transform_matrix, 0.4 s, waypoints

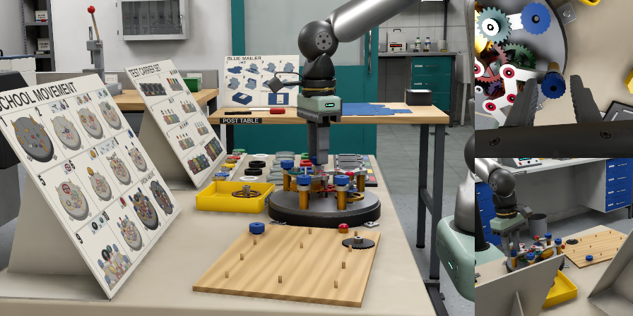R 403 112 92, 0 0 -100, 38 -92 0, 34. Base. Camera 410 1383 337, 12 -97 -19, -99 -12 -2
matrix: 0.924 0.383 -0.001 0.403 0.383 -0.924 0.000 0.112 -0.001 0.000 -1.000 0.092; gripper: 0.034
base: 0.000 0.000 0.000

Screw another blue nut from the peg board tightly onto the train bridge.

matrix: 0.211 0.978 -0.001 0.404 0.978 -0.211 0.002 0.112 0.002 -0.002 -1.000 0.092
